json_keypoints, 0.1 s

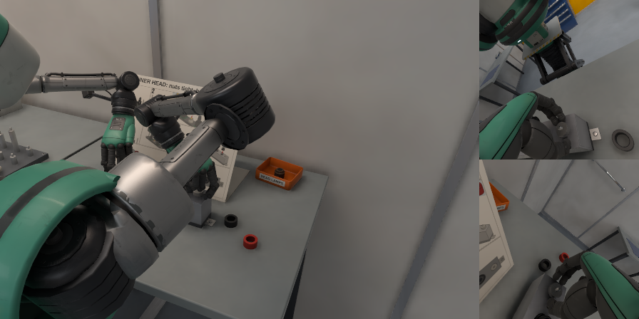R 508 -121 93, 0 -1 -100, 0 -100 1, 30, tips 15 24 124, 23 69 126, 6 69 125, -10 41 63, -21 39 58. L 510 124 94, 1 0 -100, 95 32 1, 29, tips 15 -25 124, 24 -69 125, 6 -69 125, -10 -40 63, -22 -40 56. Base. Camera -133 -456 598, 82 30 -50, 37 -93 5
{"right": {"points": [508.3, -120.2, 212.7, 508.0, -96.1, 92.5, 508.1, -146.2, 92.9], "thumb": [15.0, 24.3, 124.2], "index": [23.4, 69.5, 125.8], "middle": [6.1, 69.4, 125.0], "ring": [-9.8, 40.7, 63.0], "little": [-21.4, 39.3, 58.5]}, "left": {"points": [509.1, 124.3, 213.8, 533.3, 131.7, 94.0, 486.5, 116.1, 93.7], "thumb": [14.7, -24.7, 124.2], "index": [23.7, -69.1, 125.0], "middle": [6.5, -69.0, 125.1], "ring": [-10.0, -39.8, 63.4], "little": [-21.8, -39.8, 55.6]}, "base": [0.0, 0.0, 0.000]}

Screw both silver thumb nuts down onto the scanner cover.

{"right": {"points": [509.1, -120.9, 214.3, 495.3, -100.6, 94.2, 521.3, -143.7, 94.4], "thumb": [15.1, 24.4, 124.3], "index": [23.4, 69.8, 125.8], "middle": [6.1, 69.5, 125.0], "ring": [-9.8, 40.7, 65.0], "little": [-21.3, 39.0, 59.8]}, "left": {"points": [509.0, 126.0, 214.4, 524.9, 144.0, 94.2, 493.2, 105.7, 94.6], "thumb": [14.8, -24.4, 124.2], "index": [23.5, -69.2, 124.8], "middle": [6.5, -69.1, 125.0], "ring": [-10.0, -39.8, 65.4], "little": [-21.8, -39.8, 57.6]}, "base": [-0.1, -0.1, 0.000]}
